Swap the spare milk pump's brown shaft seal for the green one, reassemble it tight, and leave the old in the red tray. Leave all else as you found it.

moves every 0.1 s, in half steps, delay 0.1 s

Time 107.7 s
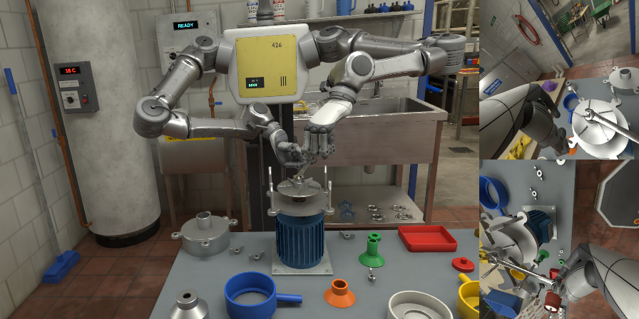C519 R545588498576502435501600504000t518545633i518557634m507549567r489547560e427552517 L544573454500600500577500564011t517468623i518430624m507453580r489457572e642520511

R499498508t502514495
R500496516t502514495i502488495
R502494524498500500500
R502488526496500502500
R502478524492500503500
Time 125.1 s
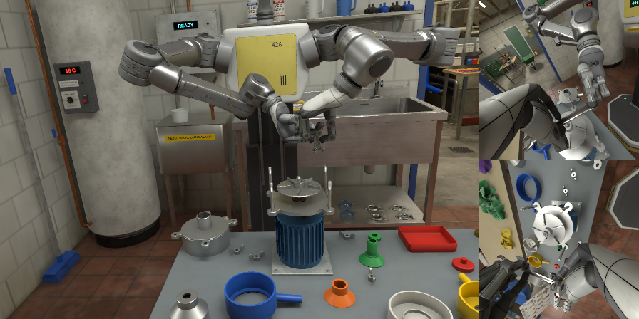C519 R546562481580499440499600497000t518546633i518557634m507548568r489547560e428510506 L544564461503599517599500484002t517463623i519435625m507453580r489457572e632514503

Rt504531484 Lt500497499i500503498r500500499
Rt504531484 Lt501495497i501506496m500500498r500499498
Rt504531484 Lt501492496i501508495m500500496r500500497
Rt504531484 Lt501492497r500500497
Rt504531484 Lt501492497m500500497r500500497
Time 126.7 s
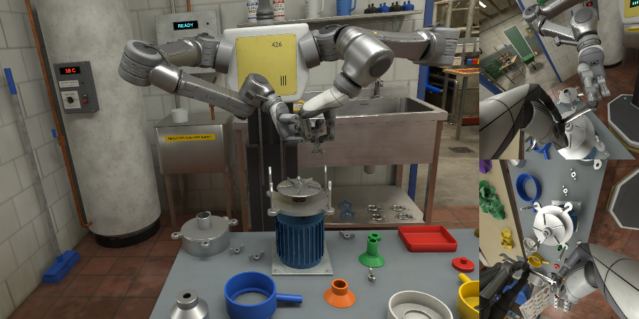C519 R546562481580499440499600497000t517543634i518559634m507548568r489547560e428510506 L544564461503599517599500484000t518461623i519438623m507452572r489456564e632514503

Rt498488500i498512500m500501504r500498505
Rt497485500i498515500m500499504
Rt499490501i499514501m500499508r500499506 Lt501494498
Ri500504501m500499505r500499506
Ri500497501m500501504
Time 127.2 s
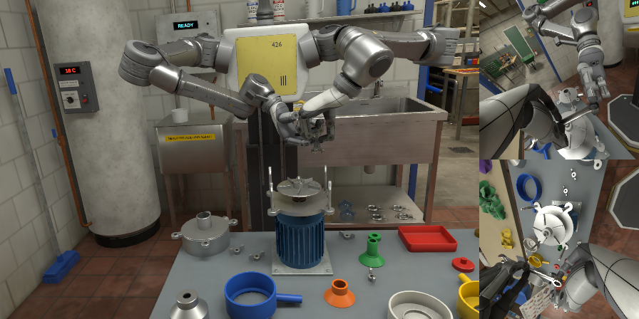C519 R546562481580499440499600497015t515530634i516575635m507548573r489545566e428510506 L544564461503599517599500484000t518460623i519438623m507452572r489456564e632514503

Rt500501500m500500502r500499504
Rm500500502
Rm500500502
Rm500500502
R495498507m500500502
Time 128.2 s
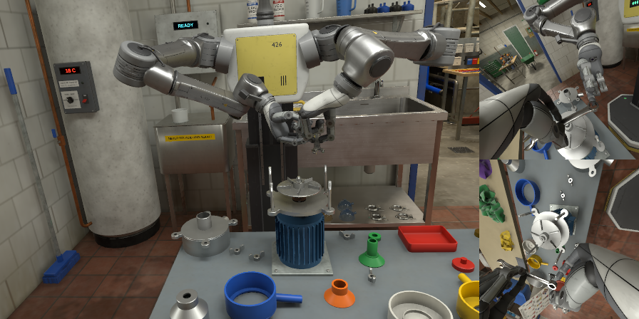C519 R540562485580499440499600497014t515530634i516572636m507547580r489544571e424511508 L544564461503599517599500484000t518460622i519438624m507452572r489456564e632514503

R448490503517520490500
R456486476529532483500
R462480455536542478500
R462478443542546478500
R460474438544548478500
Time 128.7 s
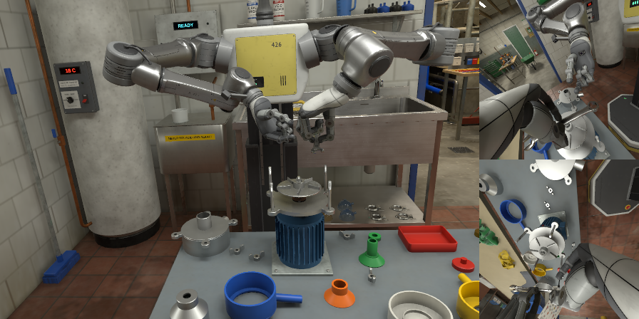C519 R528560480562506422513598518014t515530634i516572636m507547580r489544571e414510513 L544564461503599517599500484000t518460622i519438624m507452572r489456564e632514503

R460474438544550476500
R462474437542550476500
R462472437542550476500
R462472435544550476500
R461472433544550476500
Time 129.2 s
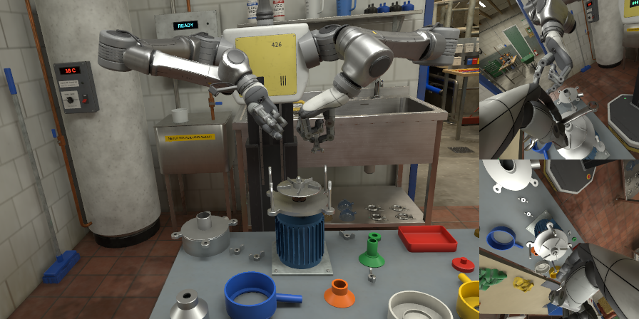C519 R516554463528530409546579540014t515530634i516572636m507547580r489544571e411501515 L544564461503599517599500484000t518460622i519438624m507452572r489456564e632514503

R461472433542548478500
R459472434542548478500
R462476443542550476500
R470480459540552472500
R478488480534554473500
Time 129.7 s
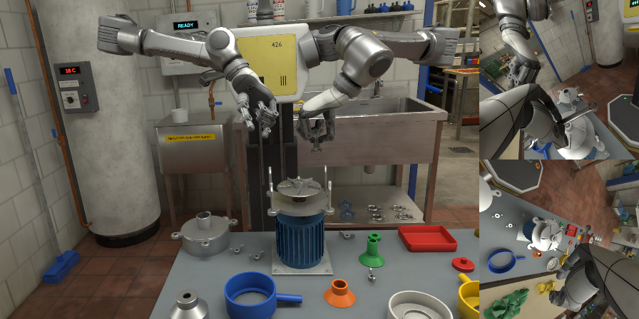C519 R506550446499561421578550537014t515530634i516572636m507547580r489544571e412491516 L544564461503599517599500484000t518460622i519438624m507452572r489456564e632514503

R485492495530556473500
R488494505528558473500
R489496509527558471500e498510500
R489496509527556471500 L493496507
R489496507527556471500 L475496512e481496488
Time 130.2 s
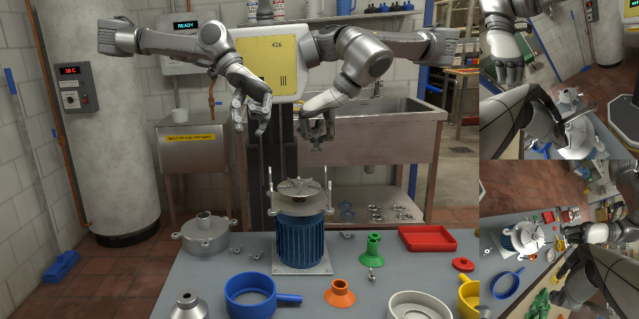C519 R501549446483582445598522502014t515530634i516572636m507547580r489544571e411492516 L544564461503599517599500484000t518460622i519438624m507452572r489456564e632514503

R487496507528558473500 L450498519500498500500
R485496507528558473500 L420502528500496500500
R485498507525558471500 L401512536500494500500
R485498507525558471500 L393522540500492500500
R483498508526556473500 L391532541500490500500e439520474
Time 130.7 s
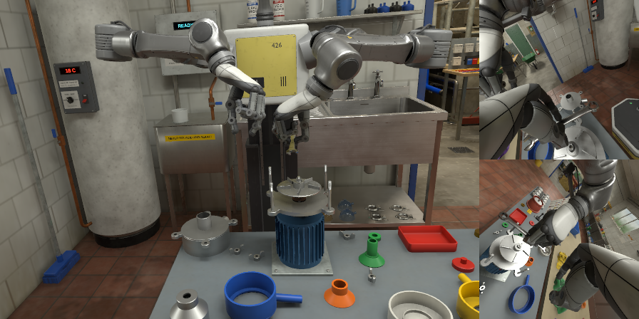C519 R498549448485596476589503455014t515530634i516572636m507547580r489544571e409496518 L526565467503598517599499487000t518460622i519438624m507452572r489456564e625514499

R485498507526554473500 L395542538498490502500e433524474
R489498507522546476500 L397548538498490502500e431526476
R493500507516534482500 L401554538498490502500
R494498505509520491500 L423542531498492502500
L460520518
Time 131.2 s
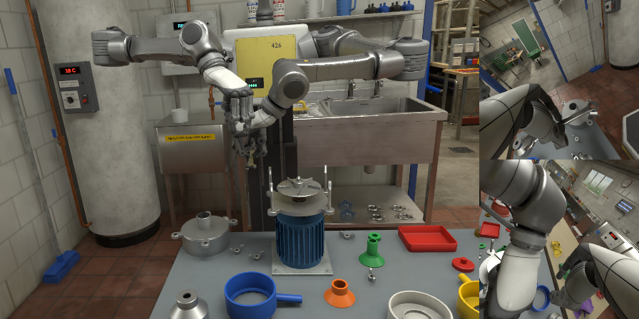C519 R496549450500600499565499424014t515530634i516572636m507547580r489544571e405499520 L500577476502598518600499495000t518460622i519438624m507452572r489456564e608520493

R502498504500502500500
R504498504500500500500
hold
L502500502500500500500
R500498502 L481514508500498500500
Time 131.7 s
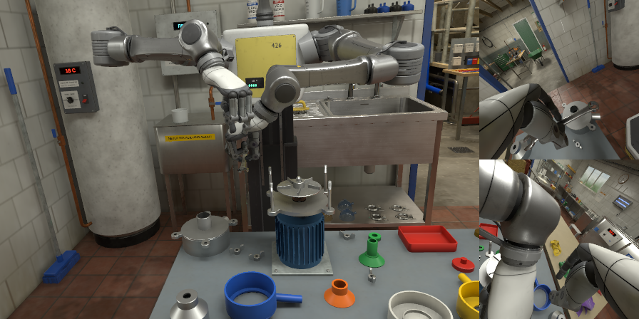C519 R495549451500600500564500423014t515530634i516572636m507547580r489544571e405499520 L497579477501599517600500496000t518460622i519438624m507452572r489456564e605522492

L446538521500494500500
L418558530500492500500
L409568533500490500500
L413576532498490500500
L419580532498492500500
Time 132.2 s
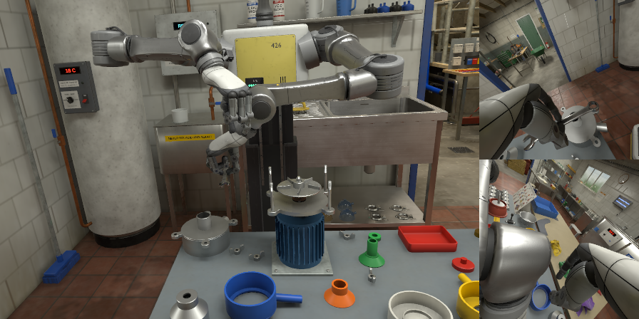C519 R495549451500600500564500423014t515530634i516572636m507547580r489544571e405499520 L481591482501598518600499502000t518460622i519438624m507452572r489456564e593529491

L428586529498492502500
L438594526498492502500e434562520
L454594518498494502500
L469586513498496502500
L485570507
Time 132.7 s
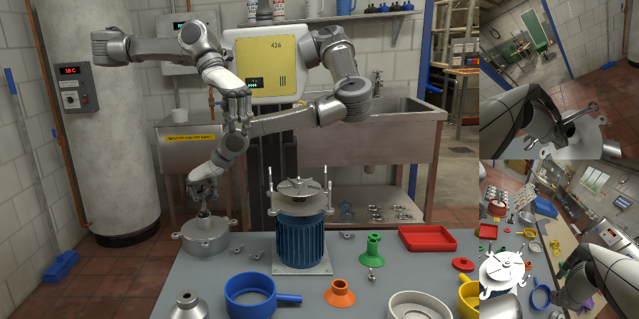C519 R495549451500600500564499423014t515530634i516572636m507547580r489544571e405499520 L464614488500598518600499507000t518460622i519438624m507452572r489456564e575544495

L494550505
L500528502
L502516502498498500500
L504508502
hold
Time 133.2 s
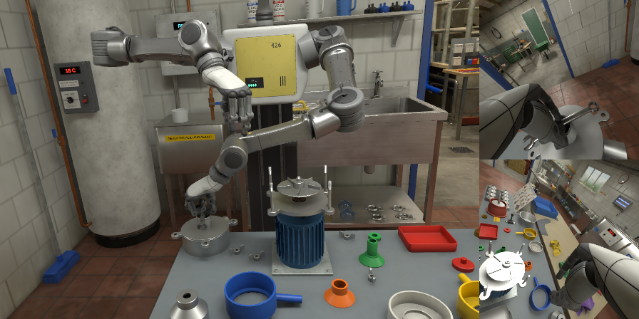C519 R495549451500600500564499423014t515530634i516572636m507547580r489544571e405499520 L462624488499598517600500509000t518460622i519438623m507452572r489456564e572552498

hold
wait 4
R504498502
hold
R504498502
hold
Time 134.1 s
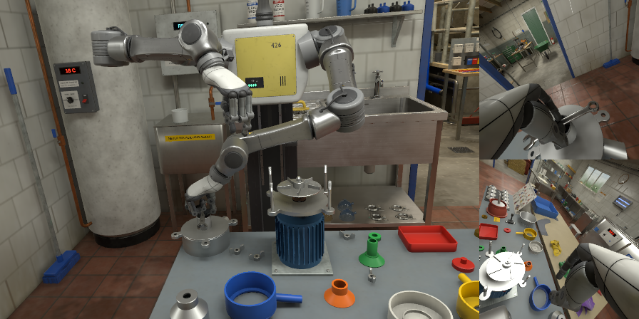C519 R495549451500600500564499423014t515530634i516572636m507547580r489544571e405499520 L463624488499599517600500509000t518460622i519438623m507452572r489456564e572552498

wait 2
Rt499496501i499506501
Rt497484502i499519502
Rt495470501i500531500
Rt495467498i501532497
Rt496476497i501521497
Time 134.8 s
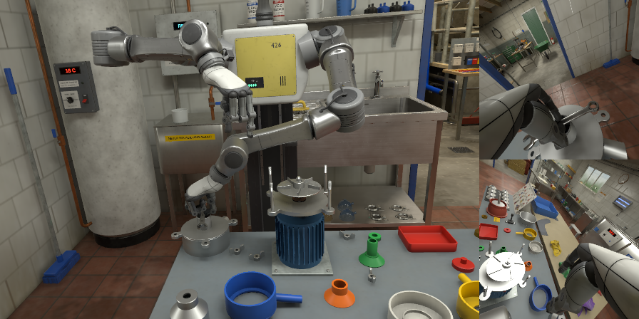C519 R496549451500600500564499423048t511508636i515597637m507547580r489544571e405499520 L463624488499599517600500509000t518460622i519438623m507452572r489456564e572552498

hold
hold
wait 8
Rt500503500i500496501 Lt501495499i500504499
Rt501506500i500492501 Lt501498499i500502499
Rt501509501i500489501 Lt500501500i501500500
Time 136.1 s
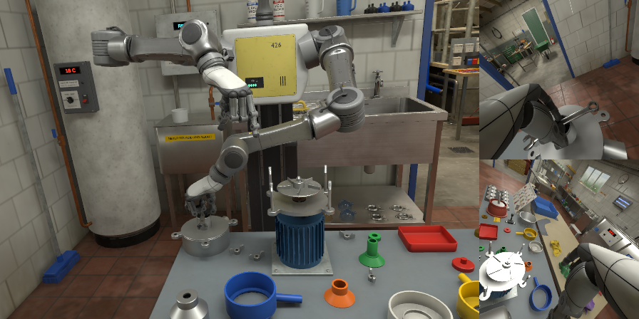C519 R496549451500600500564499423070t509492633i516610635m507547580r489544571e405499520 L463624488499599517600500509000t518460622i519438623m507452572r489456564e572552498

Rt502509500i500489500 Li500499500
Rt502510500i500490499 Lt500501500
Rt502510497i500490495 Lt500501500i500498500
Rt502510494i500490492 Lt500502500i500497500
Rt503510491i500490490 Lt499506500i499494500m500500501r500500501
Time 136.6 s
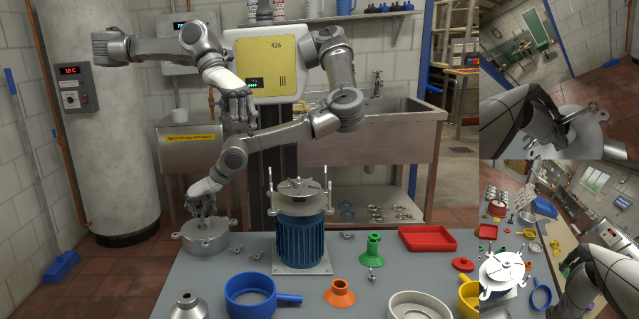C519 R496549451500600500564499423045t512508632i516591632m507547580r489544571e405499520 L463625488499599517600500509002t518462622i519436623m507452572r489456564e572552498

Rt502510491i500491493 Lt499507500i498493501m500501504r500501504
Rt502510494i501491496 Lt499507501i498493502m500501506r500501505
Rt502509497i501490499 L502500502m500500506r500501505
Rt501507499i501490500 Lt499505501i499495502m500500502
Ri501495500 Lt499505501i499495502m500500502r500500502
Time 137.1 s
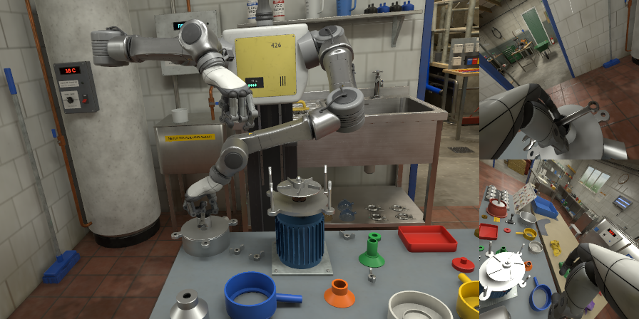C519 R495549451500600500564499423021t515524622i517575624m507547580r489544571e405499520 L462624489499599517600500509008t517466622i518432622m507453578r489457570e572552498

Rt501503500i501495500 Lt499503501i499498502m500500502
Rt500504500 Lt500499500i500500501m500500501
Lt500495499i500503499m500499498r500499498
Rt501504500 Lt500493498i501506498m500500496r500500497
Rt501504500 Lt500502501i500499502m500500501r500500501
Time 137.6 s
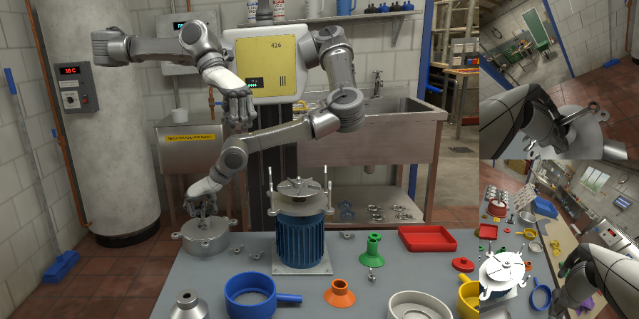C519 R496549451500600500564499423013t516529622i518568624m507547580r489544571e405499520 L463625488499599517600500509005t517464621i518433622m507453578r489456570e572552498

Rt500503500i500496499
R502498504t500499500i499500500 Lt499506502i499495503
Rt500501500 Lt499505501i499495502
Ri500502500 Lt499505501i499495502
Lt499505501i499494502
L502496502t499505501
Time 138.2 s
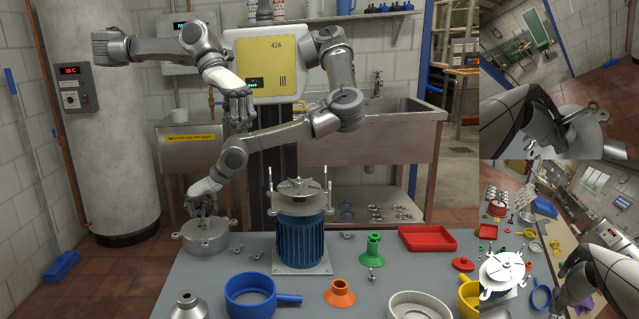C519 R496549451500600500564499423009t517533622i518568623m507547580r489544571e405499520 L463624488499599517600500509006t517466622i519434623m507453580r489457571e572552498

L502488502t499506501i498493502m500500501
L504472502t499504501
L506452501t500499500i499499500
L516430500498498500500t500497499i500503499
L530414497498494500500i501504499
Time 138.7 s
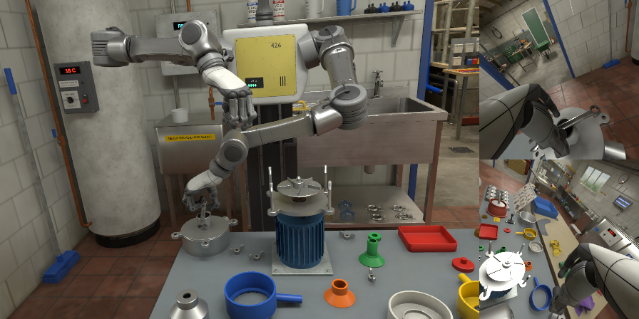C519 R495549451500600500564499423009t517533622i518568623m507547580r489544571e405499520 L463618488499599517600500509013t516470623i517428625m507453580r489457571e573550497

L550410493498492500500e556450479
L565412490498488500500t500499500
R506500503 L577420487498486498500
R511502505500498500500 L587428484498484498500
R519504508500496500500 L593434481496484498500
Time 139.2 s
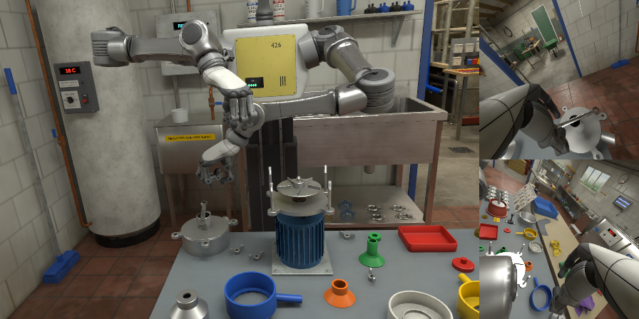C519 R496549451500600500564499423009t517533622i518568623m507547580r489544571e405499520 L478596485497599514598500519009t517468622i518431624m507453580r489457571e589539493

R525508510500492500500 L599440481496482498500
R535514513500488500500 L601448480496482498500
R542520514500486500500 L603452480496482496500
R548524516500482500500e528512479 L605456480498482496500
R550530517500480500500 L605456480498482496500
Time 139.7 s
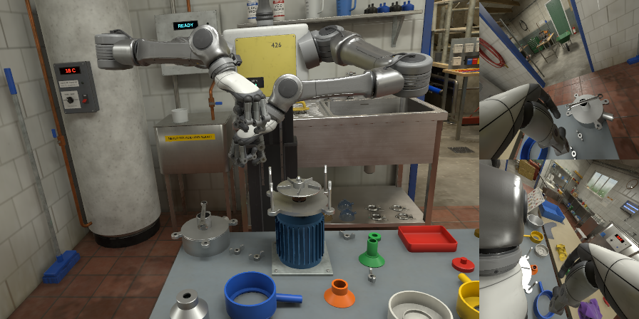C519 R504553453500600500571500429009t517533622i518568623m507547580r489544571e408501517 L503582479497600508594500534009t517467622i518431624m507453580r489457571e613531496

R548532518500478500500 L605460480496482496500e590452536
R548534518500478500500 L605464480496482496500
R546536518498476500500 L606466478496484496500
R544538516498476500500 L606468478496484496500
R542538516500476500500 L606470478498484496500
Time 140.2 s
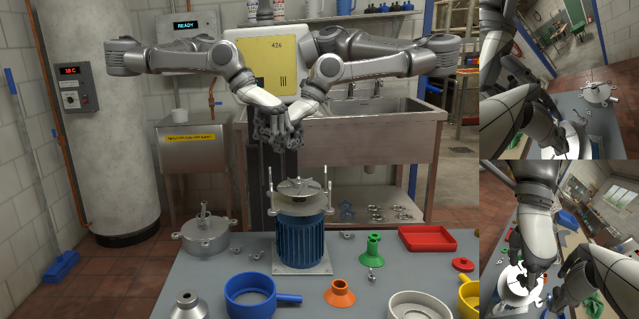C519 R516562457500600500584500445009t517533622i518568623m507547580r489544571e416506512 L530573473498600504588500548009t517467622i518431624m507453580r489457571e636520506

R542538516500478500500 L606472478498484496500
R540542516500478498500 L606474478498484496500
R538544514500478498500 L606476478496484496500
R531546513500480500500 L603480480496488498500
R529546511500482500500 L599484481498490498500
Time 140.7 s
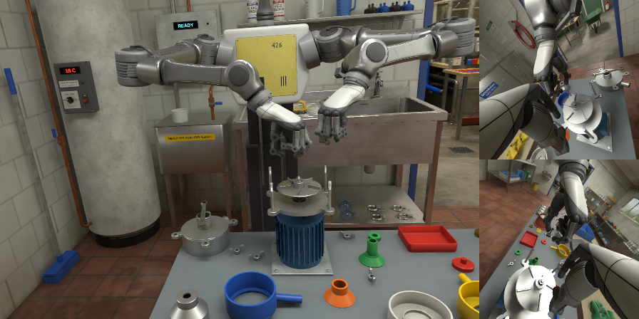C519 R527573460500600500593500463009t517533622i518568623m507547580r489544571e423513508 L558566467499600501580500560009t517467622i518431624m507453580r489457571e655509522

R523544510500486500500 L581488484500492498500
R517542508500490500500e520520494 L555492489500494498500e517476527
R509536507498492500500 L528494495
R505530506 L508496499
R500524504500498498500
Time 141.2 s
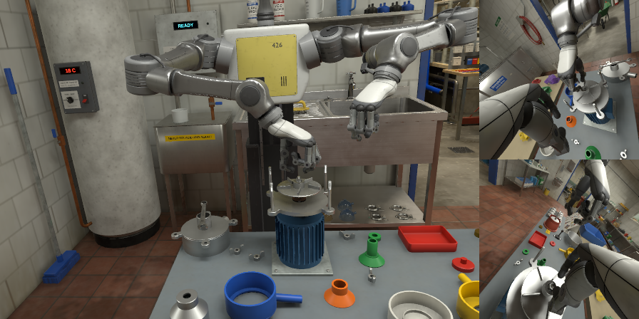C519 R532584462500600500596500473009t517533622i518568623m507547580r489544571e429518506 L574564464500600500577500564009t517467622i518431624m507453580r489457571e662502534

R498518502
R498512502
R498508504
R500506504
R498504502
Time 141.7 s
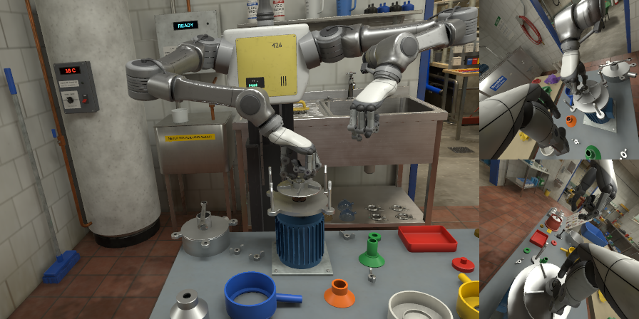C519 R532589462500600500596500473009t517533622i518568623m507547580r489544571e430522506 L574564463500600500577500564009t517467622i518431624m507453580r489457571e662502534

hold
R498498502 L498498502
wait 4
R496498502
R494498503
hold
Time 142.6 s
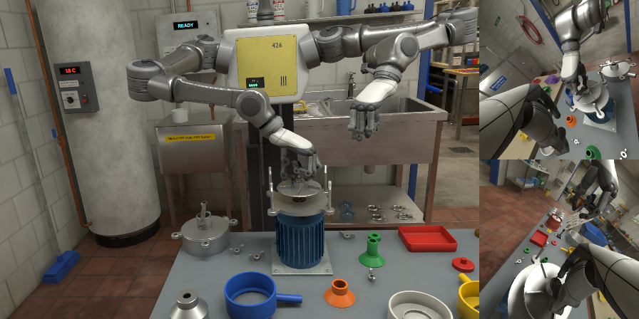C519 R532589462500600500596500473009t517533622i518568623m507547580r489544571e430522506 L574564463500600500577500564009t517467622i518431624m507453580r489457571e662502534

R496498504
hold
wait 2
Lt499504504i499493506m499499504
Lt496518511i499479511m498492528
Lt494533512i502466511m498465549
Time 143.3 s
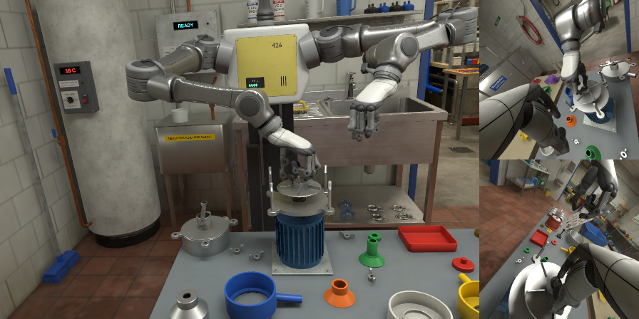C519 R532589462500600500596500473009t517533622i518568623m507547580r489544571e430522506 L574564463500600500577500564011t517468623i518429626m507453581r489457571e662502534

Lt494536506i506470505m499443546
Li506480499
Lt498512498i506491498m503473505
Lm502485500
hold
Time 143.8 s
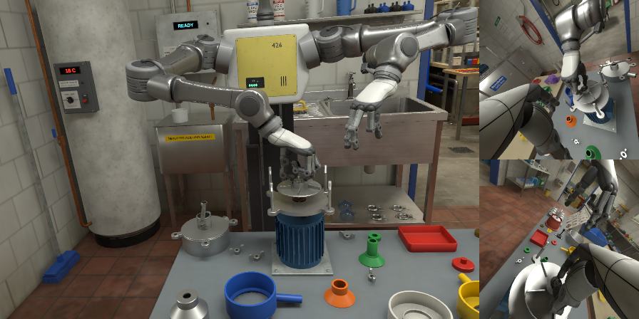C519 R532589462500600500596500473009t517533622i518568623m507547580r489544571e430522506 L574564463500600500577500564099t509508634i524389635m506397635r489457571e662502534

hold
R498498502500498500500t500501500i500498500 Lt500498501i500505501m500505500
Rt500504501i500496501 Lt501494501i500508501m500510500
R500498502500496500500 Lt501491500i500510500m500512500
Rt501504500i501495500 Lt502491500i500510500m500511500
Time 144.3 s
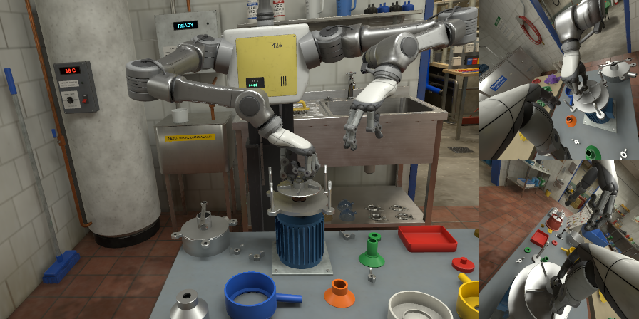C519 R532589462500600500597500474007t517534622i518567624m507547580r489544571e430522506 L574564463500600500577500564099t509508634i526393636m507394635r489457571e662502534

R498500504500496500500t501505500i501495500 Li500510500m500511500
R496500504500496500500t500501500i500495500 Lt501495499i500510500m500511500
R498500502500494500500t500503499i500498499 Lt501493500i500511500m500511500
R498500502500486502500t501508497i501493496m500500498r500500498 Lt502490500i500511500m500510500
R496502502498458502500t501513495i502489494m500500496r500500497 Lt502489500i500511500
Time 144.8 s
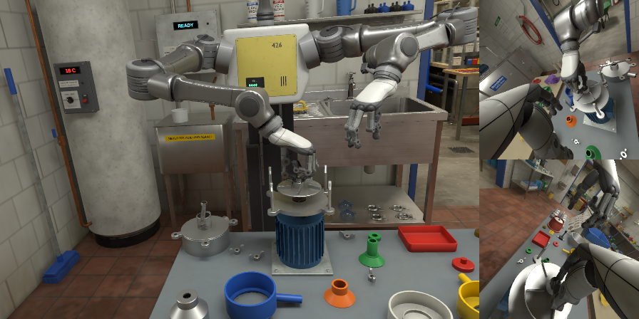C519 R532589462500600500598500478002t517537623i519562624m507547580r489544571e430522506 L574564463500600500577500564069t511496634i526410636m507411635r489457571e662502534

R498500502498430502500t501514494i502487493r500500497 Lt502489500i500505500m500505500
R500500502500408500500t501513495m500500497r500500497 Lt502489500i500505500m500504500
R500500502502396500500t501513496m500500497r500500497 Lt500499500m500502500
R500500504502390500500t501513495m500500497r500500497 Lt500493499i500507499m500505499r500500498
R500500504502388500500t501513495m500500497r500500497 Lt500499500i500501500m500501500r500500501
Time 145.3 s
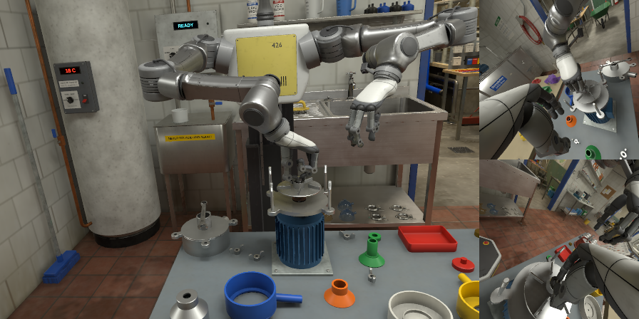C519 R532589462500600499592501539000t518539622i519562623m507547575r489544567e443524502 L574564464500600500577500564044t513481634i526421636m507420635r489457571e662502533

R498500504500388502500t501513495m500500497r500501497e648494488 Lt501496500i500499500r500500501
R498500504500388502500t501513495m500500497r500501497 Lt500495500i500501500m500502500r500500499
R498500504500416502500t501513495m500500497r500501497 Lt500499500i500499500m500499500r500500499
R496500504500458502500t501513495m500501497 Lm500499500r500501500
Rt501513495r500501498 Li500498500r500500501
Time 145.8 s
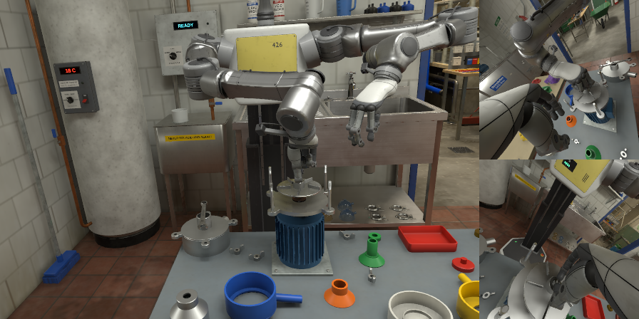C519 R533589462501600500525500597000t518539622i519562623m507548570r489545562e474523500 L574564464500600500577500564036t514476634i526424635m507423635r489457570e662502533

Rt501513495
Rt500512495i502488495r500501499
R496502502t500506498i501494498
R496502502498502502500t500500499i499500500r500499501
R496502502498504502500t500499500i500501500r500499501
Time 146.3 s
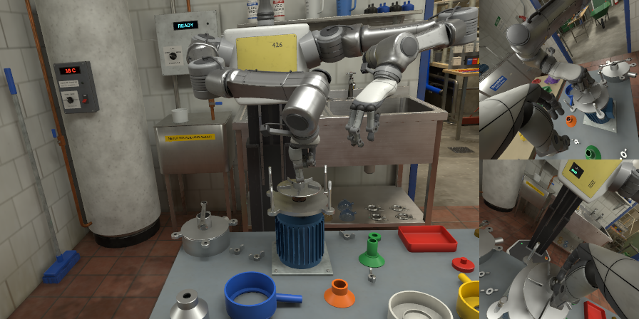C519 R533589462501600500519500598000t518539622i519562623m507549568r489546560e476523501 L574564463500600500577500564040t514477634i526422635m507421635r489457571e662502533

R496502502500506502500t500499500i500501500
R496500502500508500500t500499500i500501500
R496500502500510500500t500498500i500502500
R496500502498540500500t499495500i499504500e461504496
R496500500498582500500t499496500i499504499
